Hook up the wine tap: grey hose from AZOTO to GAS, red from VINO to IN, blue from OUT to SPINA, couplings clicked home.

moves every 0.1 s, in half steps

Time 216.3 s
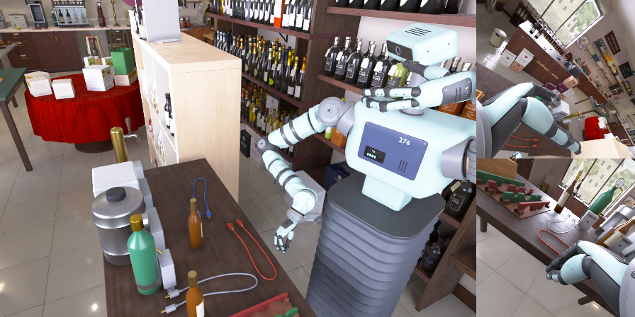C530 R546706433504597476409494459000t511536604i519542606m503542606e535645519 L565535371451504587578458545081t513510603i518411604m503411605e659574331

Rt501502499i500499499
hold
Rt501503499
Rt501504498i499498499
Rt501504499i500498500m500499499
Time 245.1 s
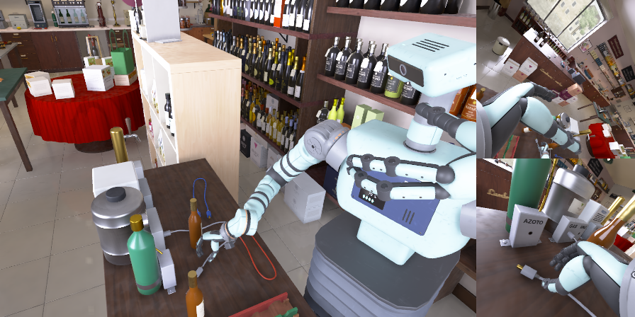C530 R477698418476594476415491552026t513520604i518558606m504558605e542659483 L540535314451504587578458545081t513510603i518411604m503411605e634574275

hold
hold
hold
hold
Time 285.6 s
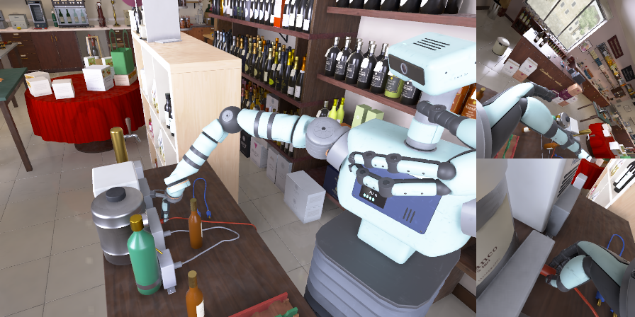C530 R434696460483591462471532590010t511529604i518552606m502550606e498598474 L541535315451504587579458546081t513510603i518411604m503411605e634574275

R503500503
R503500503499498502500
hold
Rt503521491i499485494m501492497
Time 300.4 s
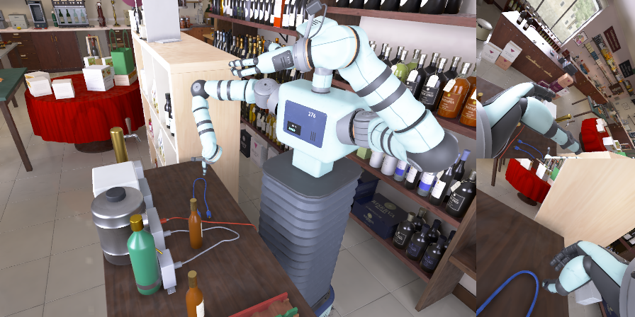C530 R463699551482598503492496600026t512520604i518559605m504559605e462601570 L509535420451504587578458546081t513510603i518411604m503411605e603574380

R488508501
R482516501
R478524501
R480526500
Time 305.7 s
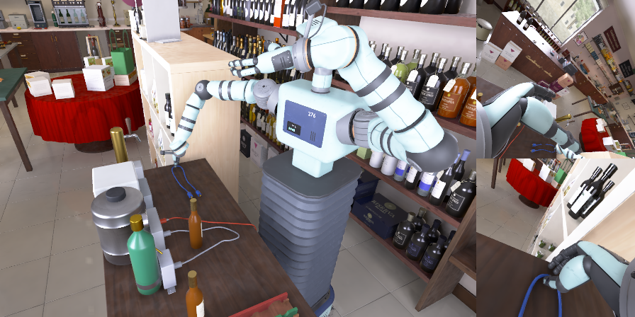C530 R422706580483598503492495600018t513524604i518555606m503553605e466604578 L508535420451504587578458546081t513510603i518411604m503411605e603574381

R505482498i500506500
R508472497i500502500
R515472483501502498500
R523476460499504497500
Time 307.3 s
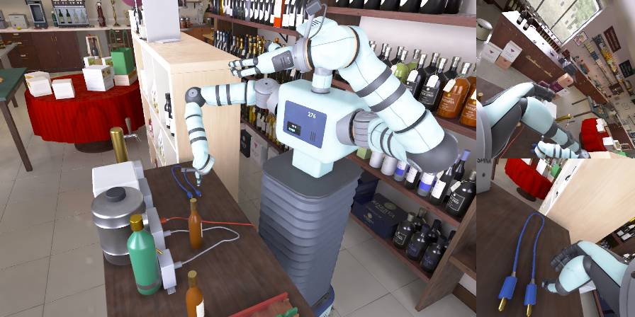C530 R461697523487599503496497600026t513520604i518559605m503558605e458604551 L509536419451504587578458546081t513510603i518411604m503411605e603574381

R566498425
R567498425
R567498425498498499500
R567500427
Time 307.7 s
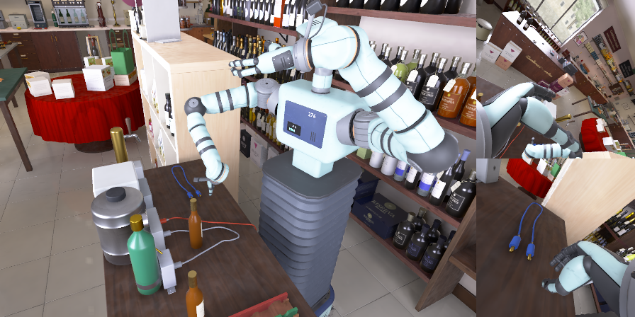C530 R476697506487599503495497600026t513520604i518559605m503558605e460610534 L509535419451504587578458546081t513510603i518411604m503411605e603574381

R567500427
R569500426
R569498426
R567500427
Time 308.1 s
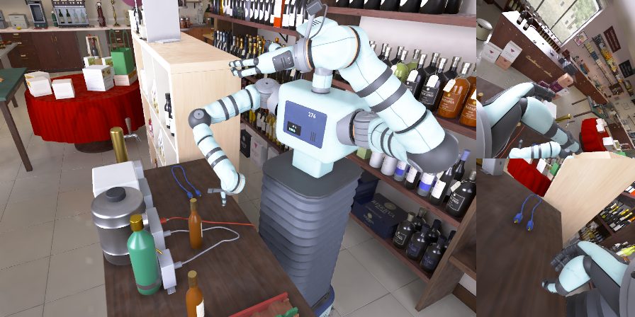C530 R491697489487599503495497600026t513520604i518559605m503558605e466615516 L509536419451504587578458546081t513510603i518411604m503411605e603574381

R567500427
R567500427e551526433
R563500430
R558500436500498500500
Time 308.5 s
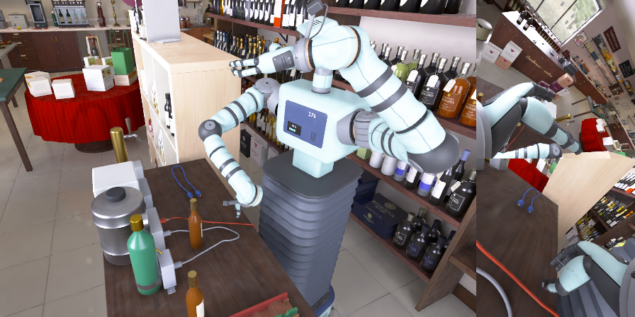C530 R506698472487599503495496600026t513520604i518559605m503558605e477620501 L509535419451504587578458546081t513510603i518411604m503411605e603574381

R545500450
R530500468
R515500487
hold
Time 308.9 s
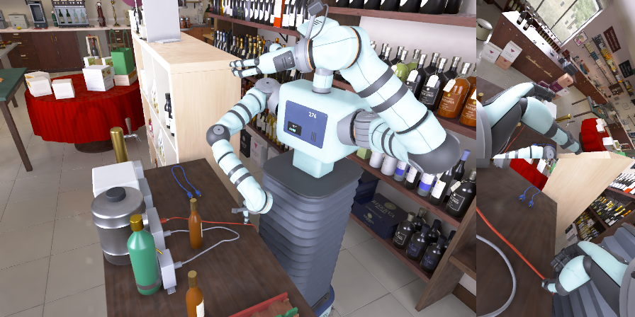C530 R512698466487599503495496600026t513520604i518559605m503558605e485621493 L509536419451503587578458546081t513510603i518411604m503411605e603574381

hold
hold
hold
hold
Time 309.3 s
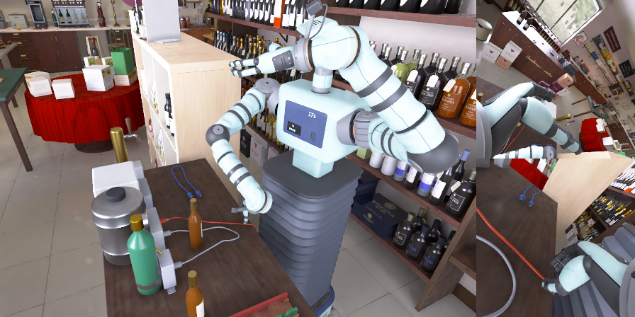C530 R511698466488599503495496600026t513520604i518559605m503558605e485622493 L509536419451504587578458546081t513510603i518411604m503411605e603574381

hold
R499498506
hold
hold
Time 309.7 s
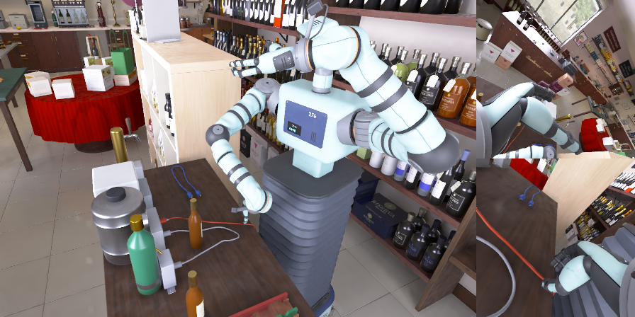C530 R511699466487599503495496600026t513520604i518559605m503558605e485622493 L509536419451504587578458546081t513510603i518411604m503411605e603574381

hold
hold
R491506500
R480516500500498500500
R480522500
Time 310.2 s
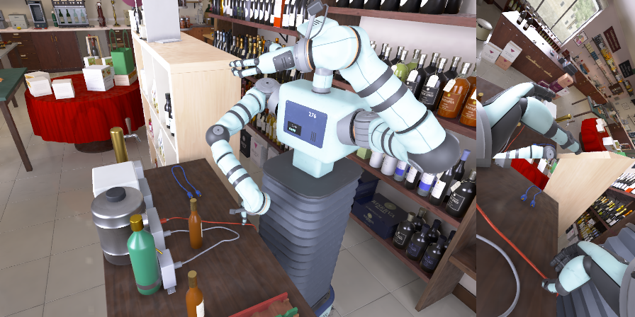C530 R509701466488599503494496600026t513520604i518559605m503558605e485622493 L509536419451503587578458546081t513510603i518411604m503411605e603574381

R482526501
R488524503
R494520504
R497510503500500500500
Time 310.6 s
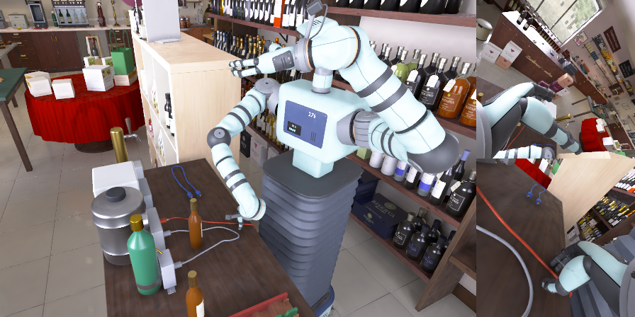C530 R506706466488599503494496600026t513520604i518559605m503558605e486625494 L509536419451504587578458546081t513510603i518411604m503411605e603574381

hold
hold
Rt500503500i500497500m500497500
Rt500505500i500494500m500495500
Rm500495500
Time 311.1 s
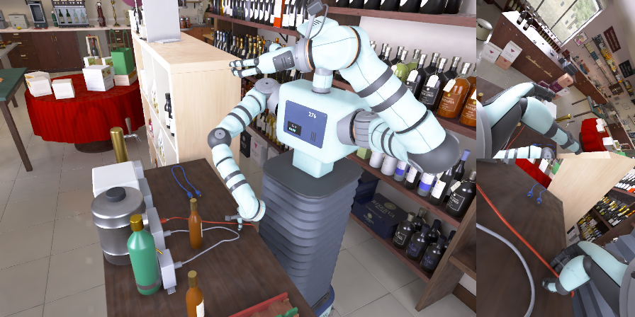C530 R506707466488599503494496600021t513522604i518556606m503556605e486625494 L509536419451504587578458546081t513510603i518411604m503411605e603574381

Rt500504500i500494500m500495500
Rt500504500i500494500m500495500
Ri500494500m500495500
Rt500504500i500494500m500495500
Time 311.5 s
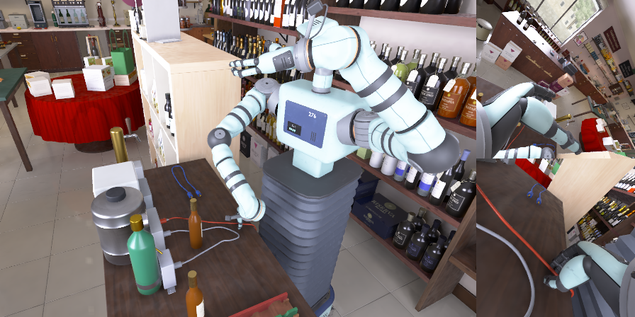C530 R506707466488599503494496600010t513527604i518549606m503550605e486625494 L509535419451504587578458546081t513510603i518411604m503411605e603574381

Rt500504500i500494500m500495500
Rt500504500i500494499m500495500
Rt500504500i500496499m500495500
Rt500504500
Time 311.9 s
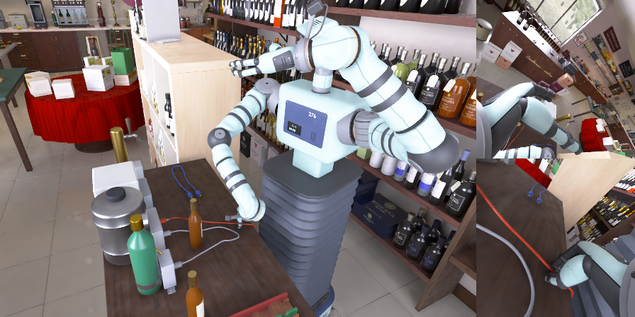C530 R506707466488599503494496600000t513531604i518542605m503544605e486625494 L509536419451504587578458546081t513510603i518411604m503411605e603574381

Rt500504500i500496499m500495500
Rt500505500m500495500
Rt500505500
Rt500506500
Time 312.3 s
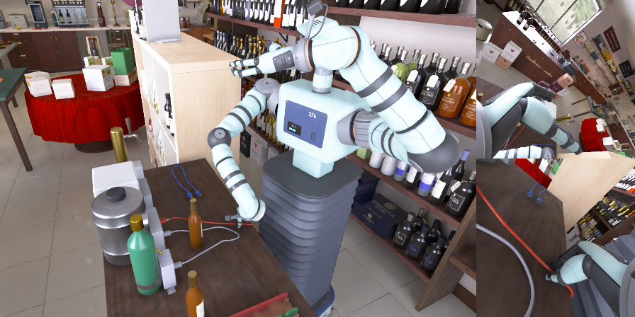C530 R506707466488599503494496600000t513534605i518541605m503539606e486625494 L509535419451504587578458546081t513510603i518411604m503411605e603574381

Rt500505499
Rt500509497i499493498m500497499
Rt501514495i498490496m501496498
Rt501516495i498490496m501495498
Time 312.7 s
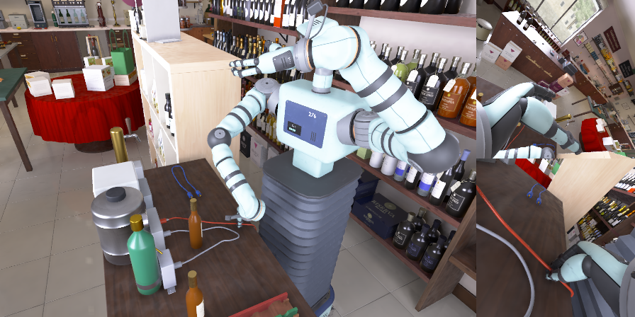C530 R506707466488599503494496600000t513535605i518541605m503538605e486625494 L509536419451504587578458546081t513510603i518411604m503411605e603574381

Rt501515495
R501498503
Rm500497498
hold
R503498503t501513496
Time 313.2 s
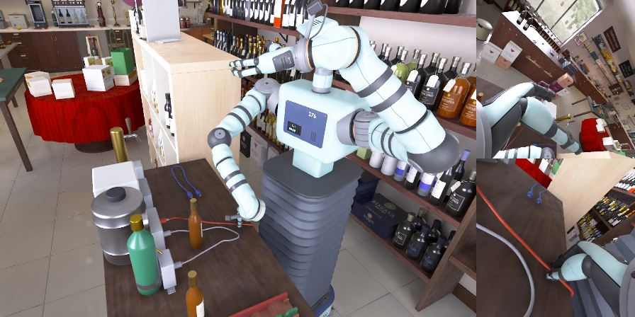C530 R506707466488599503494496600000t513536605i518541605m504537605e486625494 L509536419451504587578458546081t513510603i518411604m503411605e603574381

R513494506498500499500t501511497i499492497m500498499
R524490509496498498500t501509497
R530488512496498498500t500508497i499493497
R535486514497498497500m500498499
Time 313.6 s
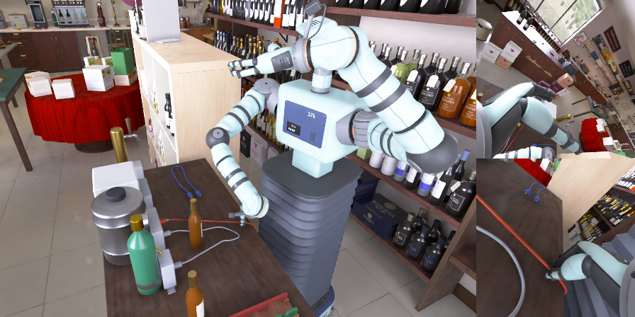C530 R509705467489599501493498600000t515535606i520542605m504537605e485625494 L508536419451504587578458546081t513510603i518411604m503411605e603574380

R542484515497498497500t499508497i498493497e499510506
R543480516496496498500t498508498i498494498e497508507
R544476518495496497500t497508498e494496504
R540474518495496497500e494494504
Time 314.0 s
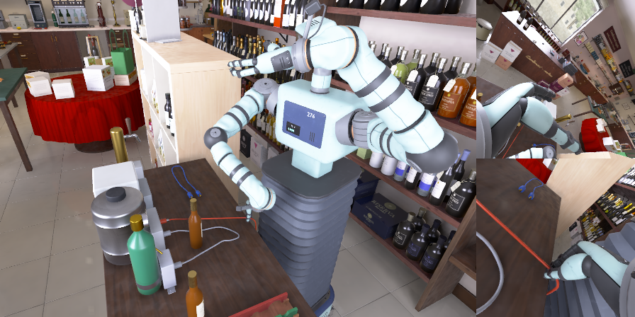C530 R516701470490599497491502600000t516534606i519541605m504537605e484625496 L508535419451504587578458546081t513510603i518411604m503411605e603574381

R535470520495494497500
R530466521495494496500
R524460520495494496500t496508498
R519456522495492496500
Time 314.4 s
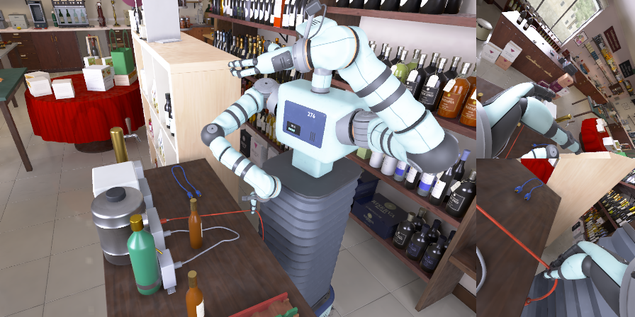C530 R520694474493599492486507599000t517534606i519542605m504537605e481623498 L508536419451504587578458546081t513510603i518411604m503411605e603574381

R511450523497492497500
R506446520498494495500m499500500
R502444519498492495500
R500444520498492495500
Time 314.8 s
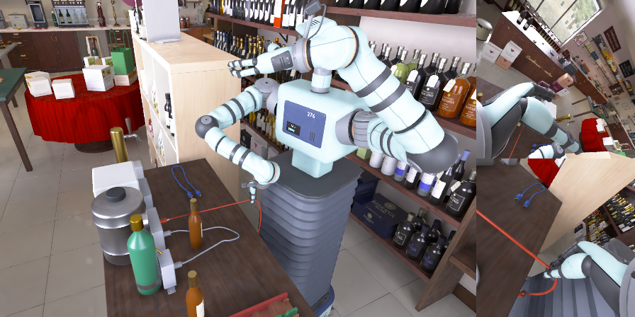C530 R519683477498599489481510598000t517534606i519542605m503537605e475616501 L508536419451504587578458546081t513510603i518411604m503411605e603574381

R500444520498492495500
R500442520498492495500e478470519
R498442519498492495500
R497442521500492496500
